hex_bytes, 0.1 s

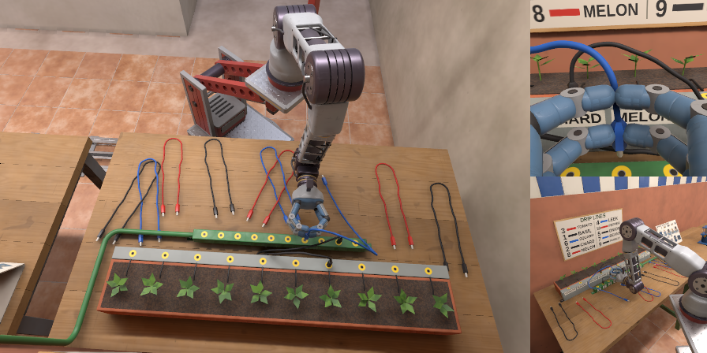R 129 839 287, -6 -2 -100, -100 1 6, 0, tips 18 -9 132, 18 5 130, -18 11 132, -18 -11 132. Base. Camera 939, 1 87 49, 100 -1 0

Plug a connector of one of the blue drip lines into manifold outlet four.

7D48067E8800800800FFF800800800800800800800800800800800800800800800
